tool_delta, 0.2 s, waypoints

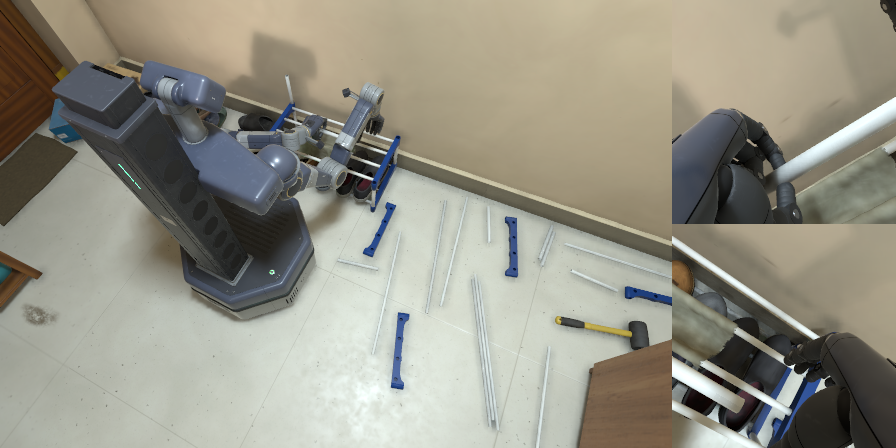R 49 1205 1056, -26 90 -34, 40 43 81, 96, tips 16 -11 123, 20 103 125, 4 102 126, -13 100 123, -29 95 107. L -120 1257 1127, 23 90 36, -40 43 -81, 2, tips 17 -34 106, 19 -57 108, 6 -45 63, -10 -42 56, -22 -42 51. Base. Camera 1586, -5 88 48, 100 5 0

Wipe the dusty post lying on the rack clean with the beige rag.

R500500500t499499499i501503499m500504499r501507498l501509495 L500500500500500500498t503481490i504519487m500500500r499500500l501501501 B500500500
